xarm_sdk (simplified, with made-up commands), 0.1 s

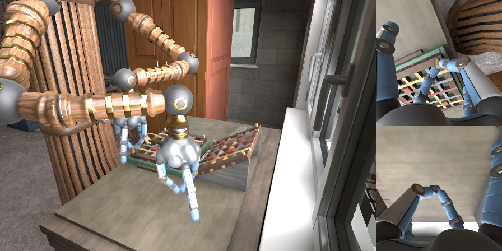R 628 -364 88, 0 0 -100, 77 64 0, 0, tips 0 -9 178, 131 0 169, 0 8 178, -131 0 169. L 336 -167 91, 0 0 -100, -97 -25 0, 4, tips 0 12 177, 116 0 177, 0 -12 178, -116 0 177. Base. Camera 845 -893 531, -31 87 -38, 94 33 -1
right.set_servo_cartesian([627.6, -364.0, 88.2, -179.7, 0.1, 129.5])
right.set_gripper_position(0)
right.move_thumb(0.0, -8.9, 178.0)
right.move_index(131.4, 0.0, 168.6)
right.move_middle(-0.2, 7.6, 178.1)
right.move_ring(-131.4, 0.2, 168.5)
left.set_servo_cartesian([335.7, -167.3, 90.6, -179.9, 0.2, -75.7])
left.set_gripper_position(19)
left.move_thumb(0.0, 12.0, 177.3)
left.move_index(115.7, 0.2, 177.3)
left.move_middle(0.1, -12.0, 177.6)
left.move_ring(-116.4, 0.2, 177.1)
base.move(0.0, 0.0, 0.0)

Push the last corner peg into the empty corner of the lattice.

right.set_servo_cartesian([627.6, -363.9, 88.2, -179.7, 0.1, 129.5])
right.move_thumb(0.0, -6.0, 177.1)
right.move_index(131.3, 0.0, 168.7)
right.move_middle(-0.2, 4.3, 176.4)
right.move_ring(-131.3, 0.2, 168.6)
left.set_servo_cartesian([336.1, -166.6, 89.4, -180.4, 0.0, -75.7])
left.set_gripper_position(0)
left.move_thumb(0.0, -10.1, 162.1)
left.move_index(116.0, 0.2, 177.1)
left.move_middle(0.1, 20.9, 152.4)
left.move_ring(-116.3, 0.2, 177.1)
base.move(0.0, -0.1, 0.0)
